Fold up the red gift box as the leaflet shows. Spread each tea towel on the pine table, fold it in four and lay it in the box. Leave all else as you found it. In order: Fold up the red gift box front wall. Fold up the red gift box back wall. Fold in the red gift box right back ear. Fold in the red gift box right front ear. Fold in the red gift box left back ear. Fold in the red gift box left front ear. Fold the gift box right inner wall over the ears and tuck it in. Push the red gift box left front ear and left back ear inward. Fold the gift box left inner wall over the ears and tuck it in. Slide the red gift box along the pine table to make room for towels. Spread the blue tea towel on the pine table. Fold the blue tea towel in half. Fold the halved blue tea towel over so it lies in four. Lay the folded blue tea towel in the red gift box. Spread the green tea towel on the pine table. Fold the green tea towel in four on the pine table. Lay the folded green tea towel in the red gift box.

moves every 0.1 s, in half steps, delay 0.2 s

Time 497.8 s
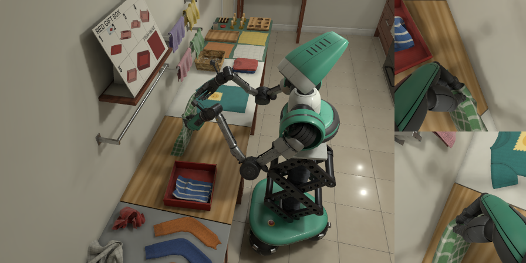C543 R488757602422538450483564575000t516545624i522552626m506548624r487547622l472549609e590783626 L475757551458538582552436556000t514454623i523449626m504452626r487453622l472451609e552783482

R546544486496500489500 L547544487496500486500e527522481
R544546488495500488500 L546546489496502486500
R544544488496500486500e533516504 L544544488496502489500
R544542488498500487500 L543544486496500489500
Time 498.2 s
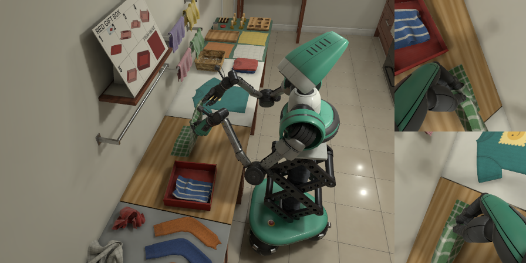C543 R498767599425543449489567574000t516545624i522553626m506548624r487547622l472549609e597788626 L484767548461544581546433558000t514454623i523449626m504452626r487453622l472451609e558788478

R543544486498500487500i496471485 L544544488498500487500
R543546486496498489500 L544544488498500487500
R544544488496498489500 L544544488496500489500
R544544488496500489500 L544544488496500489500
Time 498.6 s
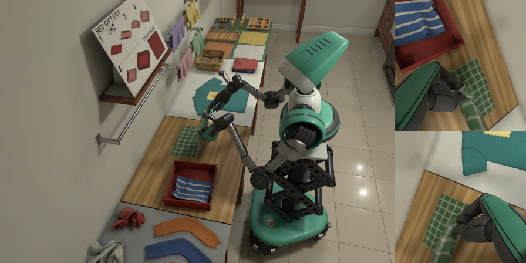C543 R508777597429549448495569572000t516545624i522553626m506548624r487547622l472549609e605791626 L494777546465548580541431559000t514454623i523449626m504452626r487453622l472451609e565792475

R544544488498500487500 L543546489496500489500
R543546486498500487500 L542546488496500489500
R543544486496500489500 L543544486498502487500e533510476
R543544486496500489500e541510504 L543544486498500487500e533508476
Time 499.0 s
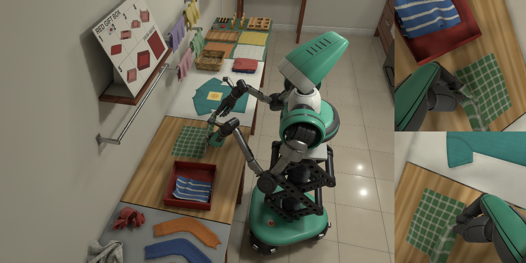C543 R517786594434553447500571571000t516545624i522553626m506548624r487547622l472549609e613795625 L503786543469553579536429561000t514454623i523449626m504452626r487453622l472451609e573796471

R543546489498500487500 L544544488496500489500
R543546489498500487500 L543546489496500489500
R544546488496500489500 L543546489496500489500
R543544486498498490500 L543546486496500489500
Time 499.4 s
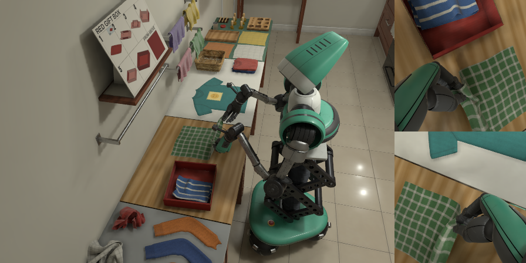C543 R526796592438557446506572569000t516545624i522553626m506548624r487547622l472549609e623797625 L513796541473557578530428562000t514454623i523449626m504452626r487453622l472451609e582798466

R544544488498498490500 L546546486496502489500
R544544488496500489500 L544546488496500489500
R544544488498500487500 L544544488498500487500
R546542489498500487500t505540474 L546542486498500487500e533496476
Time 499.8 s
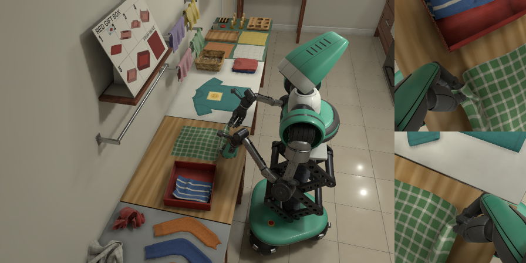C543 R536806589442560444511573568000t516545624i522553626m506548624r487547622l472549609e633798625 L522806538478560577525427564000t514454623i523449626m504452626r487453622l472451609e591798462

R543536489496500489500e536494504 L543536486496500489500e528494476
R537528490496500489500 L539528488496500489500
R531518492498500490500 L532518490498500490500
R525512495498500490500 L523512491498502490500
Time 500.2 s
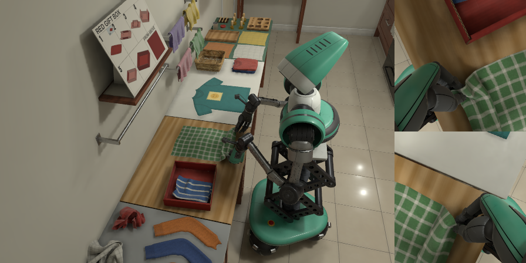C543 R545815587447563443517573566000t516545624i522553626m506548624r487547622l472549609e640797625 L531814536483563575518427566000t514454623i523449626m504452626r487453622l472451609e598798458

R515506497 L512506495
hold
hold
hold
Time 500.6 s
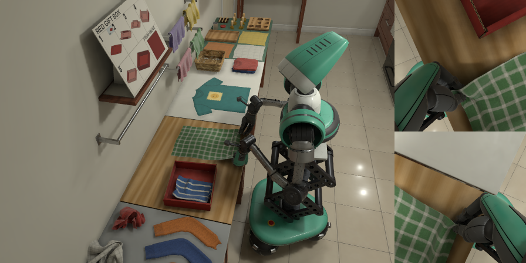C543 R550817586451565442520573565000t516545624i522553626m506548624r487547622l472549609e643797625 L536817534486565575515427566000t514454623i523448626m504452626r487453622l472451609e600797457

Rt504535479i496475488m499493496r500502500l499503500 Lt506467480i496523488m501511493r500497500l499498500
Rt501512493i498492496m499506500r500509501l498510501 Lt503489493i498502498m500496498r500491500l498491501
Rt499484500i499514500m499520502r498524501l498522501 Lt501517501i499485500m500483500r498474502l498480501
Rt499473501i499521500m499525502r499525500l500523500 Lt502529502i499479499m501475500r500476500l500478500
Rt499469501i499521499m499524502r501518500 Lt502534503i498478498m500477500
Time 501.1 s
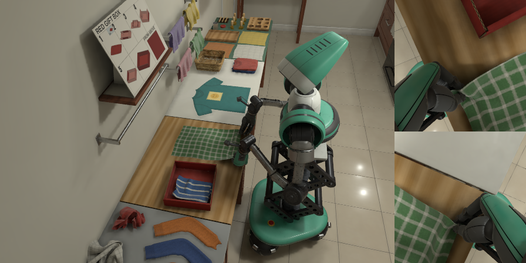C543 R550817586451565442520573565000t516545623i522555627m505549623r487552622l471555610e642797625 L536817534487565575515427566000t513453622i522446626m503450625r487448621l471446610e599797457

Rt499482501i500513499m499514500r501510499l501509499 Lt500519501i499487499m501485500r500490499l501491499
Rt499495500i500504499m499513501r501510500l501505499 Lt500505500i500496500m501486501r500490500l501494499
Rt500501500m499513501r501510500 Lm501486502r500490500
Ri500499500m499514502r500510500 Lm500485502r500489501
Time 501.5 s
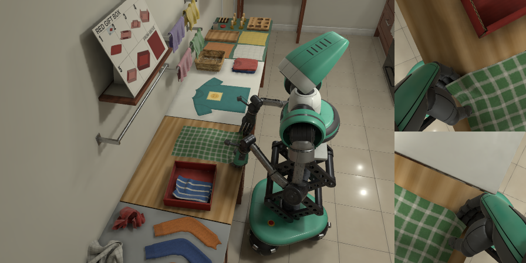C543 R550816585451565442520573565041t515517624i521576626m505568624r487570621l471576610e642797625 L536816534486565575515427566040t515483624i521424625m504432623r488430621l472426609e599797457

Rm498514502r500510500 Lm500485502r500490501l500499500
Rm498515502r500509501 Lm500485502r500490501
Lm500484502r500490501
Rm499515502r499509501
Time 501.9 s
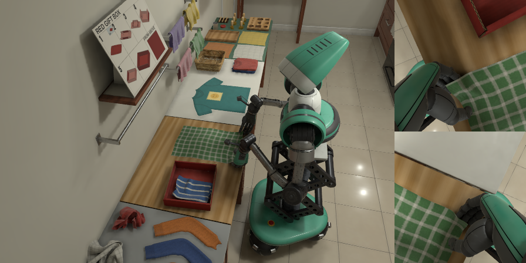C543 R550816585451565442520573565040t515518624i521575626m504572624r488575621l472578609e641797625 L536815535486565575515427566040t515482624i521425625m505429624r488426621l472422609e599798457

Rm499515502r499508501 Lm499484503r499490501
R500508503m499516502 L497508497m499483503
R500500503r499508501 L497502497
R502494507m499516502 L498496493500500500500m499484502
R504492511 L498492487
R507490519r499502500 L497490479
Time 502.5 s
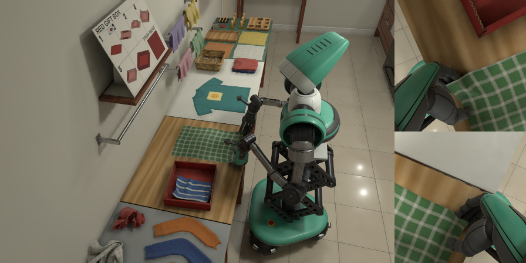C543 R550815586451566443521573565043t515518624i521575626m504577625r488579622l472578609e641797625 L536815534487565574515427567043t515482624i521425625m504423626r488421622l472422609e598798458

R511490527m500504501r500495500 L495490469m499494500r500503500
R510488529m500499500r500493499 L493488468m499500500r500507500
R507484526m501490499 L492484472m500509499r500507500
R506480524m501489499 L492480478m501511499
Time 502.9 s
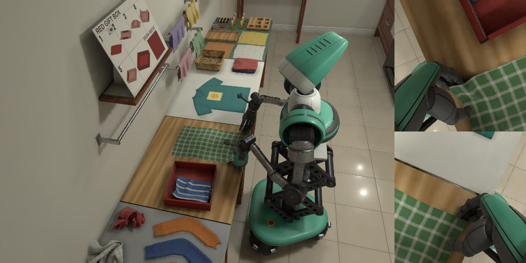C543 R551813590451565443521573565048t515518624i521575626m503588627r487580622l472578609e644796627 L535813529486565575515427567049t515482624i521425625m503412627r487418622l472422609e600796454

R505476522m501491499 L493476481m501510499
R504476517 L493476484
R501482511 L495482488
R499490507e495496509 L497488495
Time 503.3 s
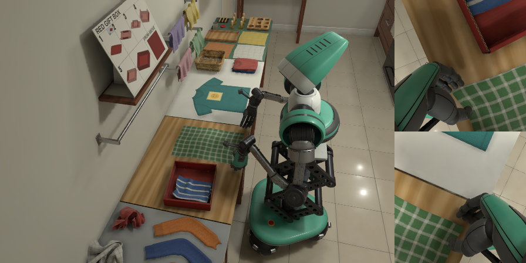C543 R552808595451565442521573565043t515518624i521575626m504576626r487576621l472578609e644795629 L533808525486565575515427567043t515482624i521425625m504423626r487424622l472422609e599796453

L498494499
R500498500
hold
hold
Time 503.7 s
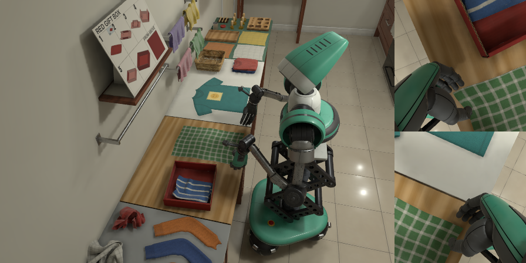C543 R553806596451565442521573565042t515518624i521575626m504576625r487576621l472578609e644794630 L533806524486565575515427567042t515482624i521425625m504425626r487424622l472422609e598795453

R493492502504494501500 L494492500497506503500
R488484505509486502500 L486484501495514506500e467490490
R479476509512478502500e465482538 L477476502491522508500e446478478
R475472511513474503500e458468556 L472470502489526509500e434468470
R473468511516470503500e453454568 L471466504490530512500e426456464
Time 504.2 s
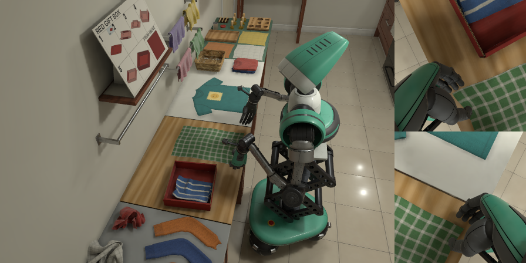C543 R551804597454567442515571569042t515518624i521575626m504576625r487576621l472578609e639793633 L531804524489567574521429567042t515482624i521425625m504425626r487424622l472422609e592793451

R473470511517468504500e452446569 L469468505488534514500e424446460
R471472510517466504500e457448558 L471472507487534512500e431446468
R469476508517466504500e462462536 L469476508487534512500e446462486
R471482507517466504500 L471482510488534514500
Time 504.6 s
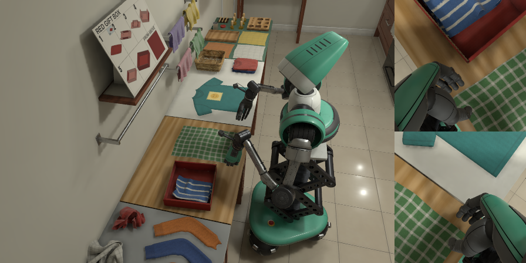C543 R545798599465573441497562579042t515518624i521575626m504576625r487576621l472578609e629782647 L525798524499573568543438566042t515482624i521425625m504425626r487424622l472422609e576783444

R472488505517466504500 L473488511488534514500
R472492505517466504500 L473490511487532515500
R471492504517466504500 L474492512486532514500
R470494501519468505500 L474494515487534512500
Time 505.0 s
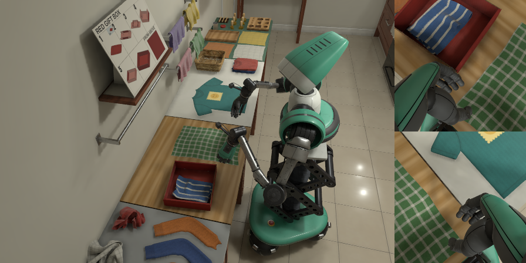C543 R540795600477580444475551582042t515518624i521575626m504576625r487576621l472578609e622778650 L520795526508580560563449558042t515482624i521425625m504425626r487424622l472422609e569779444

R470494498519468505500 L475494518488534514500
R471494497517466504500 L476492519488532514500
R471494497517466504500 L477492518488532514500
R471494497516468506500 L476494519488534514500
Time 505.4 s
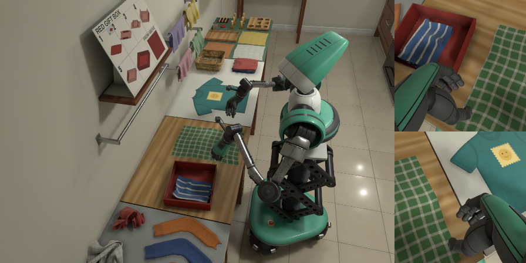C543 R534794600487586451453538580042t515518624i521575626m504576625r487576621l472578609e616776650 L514794529514586549581462545042t515482624i521425625m504425626r487424622l472422609e563776446

R470494495516468506500 L476496519486534514500
R470496495517468504500 L478496520486532514500
R470496495519466505500 L479496522488532514500
R470498495519466505500 L478498520488534514500
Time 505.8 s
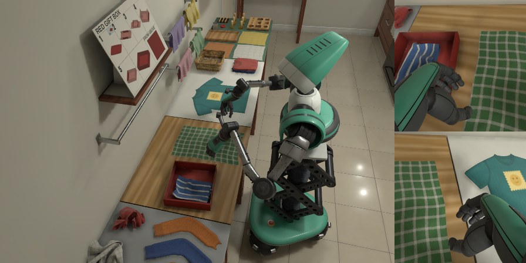C543 R528793600495592460433527570042t515518624i521575626m504576625r487576621l472578609e610774650 L509793532516592536593474527042t515482624i521425625m504425626r487424622l472422609e558774449

R470500495517468504500 L476500519488534514500
R468506494517468504500 L478504520488532514500
R468510494517466504500 L478512520487532512500
R468520494517466504500 L478520520486534514500
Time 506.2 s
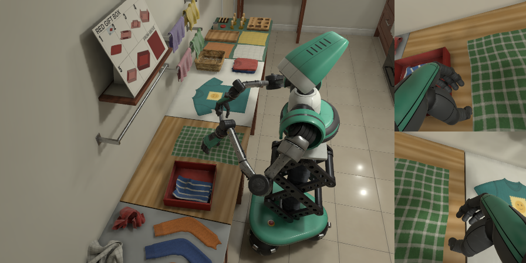C543 R521793599500596472417516554042t515518624i521575626m504576625r487576621l472578609e605772649 L504793536514596524599484505042t515482624i521425625m504425626r487424622l472422609e554773452

R467530493516468506500 L478528520487534515500e497506510
R467536493518468507500 L479536522488532514500
R467540493519468505500 L480540520488532514500
R470540493516470506500 L479538519490530512500
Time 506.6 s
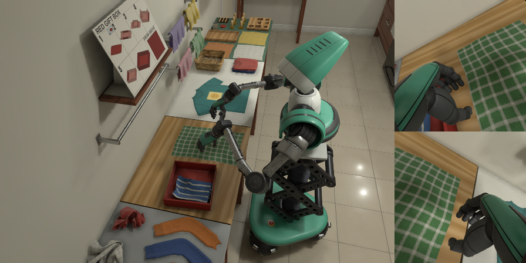C543 R514798598502599485406507534042t515518624i521575626m504576625r487576621l472578609e602772648 L499798540509599511598493482042t515482624i521425625m504425626r487424622l472422609e553773455

R475536492513474503500 L483536517491526511500
R481528495510480503500 L488530514492520509500
R485520496507484504500 L492522509494514508500
R491512498 L496510505499508504500
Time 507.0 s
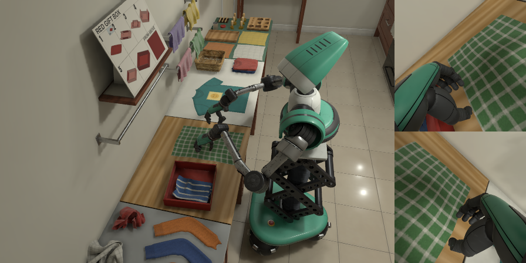C543 R508806597501600498401501514042t515518624i521575626m504576625r487576621l472578609e600772646 L495806543502600502592498462042t515482624i521425625m504425626r487424622l472422609e552774457

R498504499 L499504502
R501500498500500500500
hold
R502502501
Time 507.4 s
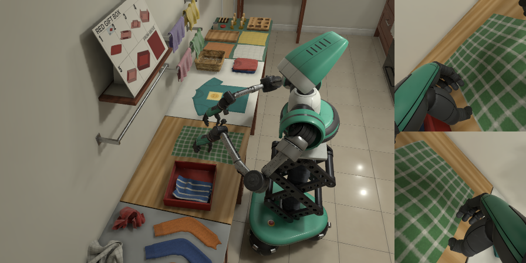C543 R507809596500600500400500509042t515518624i521575626m504576625r487576621l472578609e600773646 L494808544500600500590500457042t515482624i521425625m504425626r487424622l472422609e552774457

R502514501 L500512500
R502526501 L499526502
R500532500 L499534502
R499530502 L499532502
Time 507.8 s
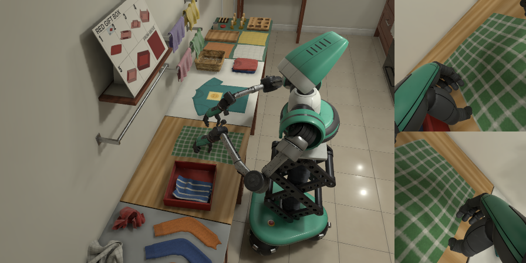C543 R507811597500600500400500509042t515518624i521575626m504576625r487576621l472578609e600774646 L494811544500600500591500457042t515482624i521425625m504425626r487424622l472422609e553775457

R500532500 L499532502
R502530501 L500530503
R502518501 L499518502
hold
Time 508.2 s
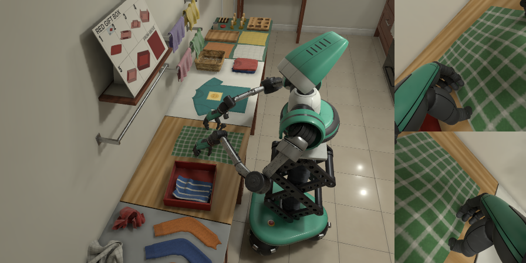C543 R507818597500600500400500509042t515518624i521575626m504576625r487576621l472578609e602775645 L493818545500600501591500458042t515482624i521425625m504425626r487424622l472422609e554777458

R500500500 L500500500
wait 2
R500502500 L500502500
R500506500 L500504500
R500506500 L501506498
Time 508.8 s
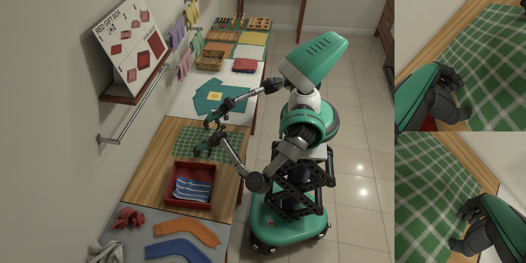C543 R507819597500600500400500509042t515518624i521575626m504576625r487576621l472578609e602776645 L493819545500600501591500458042t515482624i521425625m504425626r487424622l472422609e554777458

R500506500 L501506498
L500506500
L500506500
L500504500
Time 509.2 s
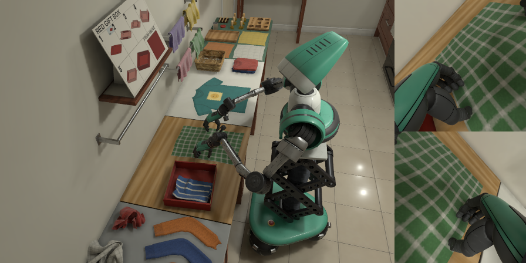C543 R507820597500600500400500509042t515518624i521575626m504575625r487576621l472578609e602776644 L493820545500600501591500458042t515482624i521425625m504425626r487424622l472422609e555778458

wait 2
R501504498 L500504500
L500506500t500499500
hold
R500506500m499499500
hold
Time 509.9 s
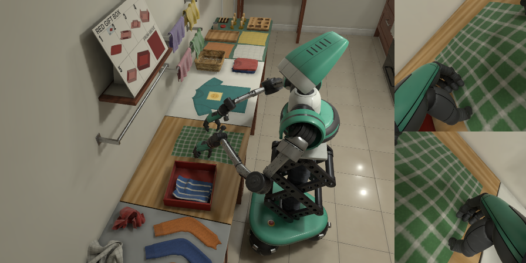C543 R507820597499600500400499509042t515519624i521575626m504575625r487576621l472578609e602776644 L493821545500600501591501458042t515482624i521425625m504425625r487424622l472422609e555778458

L500508500
hold
L500508500498500499500m500500499
hold
Rm501500500 Lt499498500
Rt500500501
Ri500500499 Lm500500501
